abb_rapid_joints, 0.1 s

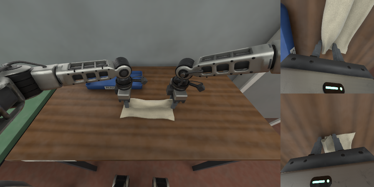R joints 99 32 -122 99 -86 62 -28, 439 -144 878, 0 0 -100, -100 -4 0, 34. L joints 74 29 -88 97 75 -86 -20, 431 87 879, -1 0 -100, -100 -3 1, 34. Torso joints 437. Base. Head 3 49. Camera 118 4 1307, 66 3 -75, 5 -100 0
T_ROB_R: MoveAbsJ [98.9,31.7,-122.2,98.8,-85.9,62.0,-28.5], vmax, fine, tool0;
T_ROB_R: g_MoveTo 34.4;
T_ROB_L: MoveAbsJ [73.7,28.5,-88.4,96.9,75.3,-85.6,-19.6], vmax, fine, tool0;
T_ROB_L: g_MoveTo 33.7;
Set_torso [437.0];
Set_base [0.0,0.0,0.0];
Set_head [3.0,48.7];

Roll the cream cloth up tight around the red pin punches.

T_ROB_R: MoveAbsJ [101.5,32.6,-120.8,100.5,-84.1,64.4,-28.5], vmax, fine, tool0;
T_ROB_L: MoveAbsJ [75.6,28.8,-86.9,98.5,77.3,-88.1,-18.8], vmax, fine, tool0;
